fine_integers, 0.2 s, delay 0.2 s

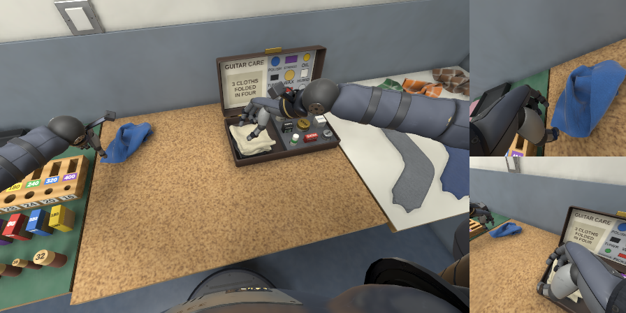R 517 -99 187, -13 52 -85, 97 25 0, 26, tips 15 19 124, 15 75 125, 6 44 74, -10 40 66, -21 39 60. L 617 392 53, 0 0 -100, -85 -52 0, 30, tips 15 -16 124, 15 -78 126, 6 -44 75, -10 -40 66, -22 -39 60. Base. Head -8 55. Camera 122 -10 626, 57 -8 -82, -14 -99 0
51655,-9865,18729,-16307,-20982,-4667,2577,1466,1878,12430,1519,7524,12541,616,4386,7445,-968,4034,6601,-2142,3895,5979,61720,39200,5293,27364,-15366,-31,3025,1479,-1550,12404,1510,-7796,12554,620,-4354,7452,-1016,-3998,6627,-2165,-3923,5991,0,0,0,-1403,9579

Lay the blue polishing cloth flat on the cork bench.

51662,-9849,18728,-16303,-20993,-4662,2603,1489,1928,12433,1499,7448,12538,661,4310,7419,-970,4037,6616,-2096,3903,5917,61764,39188,2633,27356,-15368,-36,2908,1479,-1650,12404,1510,-7696,12554,619,-4343,7383,-1025,-4018,6563,-2138,-3926,5993,1,0,0,-1430,9574
